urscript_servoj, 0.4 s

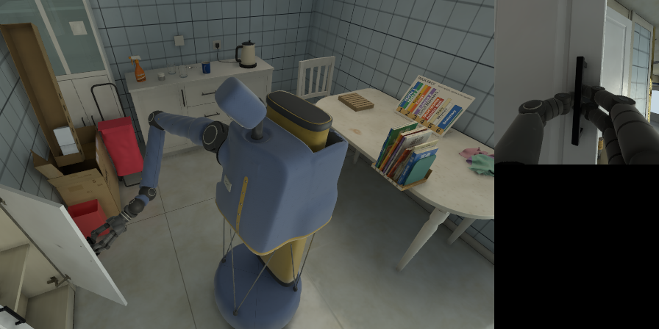R joints 39 76 -87 122 35 -25 -30, 722 -376 651, 93 24 -26, -25 97 0, 0, tips 0 -8 174, 15 10 176, -15 3 173. Torso joints 494. Base. Camera 528 607 1754, -44 -63 -64, -82 57 1
servoj([0.6851, 1.3252, -1.5251, 2.1269, 0.6095, -0.4286, -0.5218])
rq_move(255)
set_thumb([0.000, -0.008, 0.174])
set_index([0.015, 0.010, 0.176])
set_middle([-0.015, 0.003, 0.173])
set_torso([0.494])
set_base([0.000, 0.000, 0.0000])

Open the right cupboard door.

servoj([0.6292, 1.4990, -1.5487, 2.1122, 0.5900, -0.1368, -0.4654])
set_thumb([0.000, 0.008, 0.166])
set_index([0.015, -0.003, 0.169])
set_middle([-0.015, 0.000, 0.172])
set_base([0.000, 0.000, 0.0005])
